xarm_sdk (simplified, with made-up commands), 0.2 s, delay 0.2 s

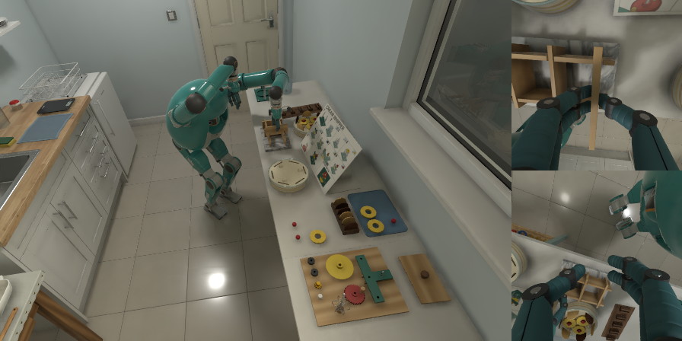R 328 -12 282, -1 -1 -100, -92 40 1, 30, tips 0 -24 146, 12 23 147, -12 22 146. L 532 89 136, -3 5 -100, 70 -71 -6, 1, tips 0 8 145, 12 -10 147, -12 -10 146. Base. Camera 1329 -1064 1110, -48 56 -68, 80 60 -7
right.set_servo_cartesian([328.1, -12.1, 282.1, 179.5, -0.6, -113.5])
right.set_gripper_position(199)
right.move_thumb(0.0, -24.0, 145.6)
right.move_index(11.5, 22.8, 147.0)
right.move_middle(-11.5, 22.5, 146.3)
left.set_servo_cartesian([532.1, 88.9, 135.7, -176.4, -0.7, 44.6])
left.set_gripper_position(9)
left.move_thumb(0.0, 8.1, 144.6)
left.move_index(11.5, -10.1, 146.5)
left.move_middle(-11.5, -10.5, 145.8)
base.move(0.0, 0.0, 0.0)

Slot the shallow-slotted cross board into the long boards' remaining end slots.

right.set_servo_cartesian([328.2, -12.1, 282.0, 179.5, -0.6, -113.5])
right.move_thumb(0.0, -24.0, 145.7)
right.move_index(11.5, 23.0, 147.0)
right.move_middle(-11.5, 21.7, 146.2)
left.set_servo_cartesian([532.9, 89.0, 124.8, -176.7, -0.1, 44.5])
left.set_gripper_position(0)
left.move_thumb(0.0, -22.1, 124.3)
left.move_index(11.5, 16.6, 132.6)
left.move_middle(-11.5, 13.2, 133.2)
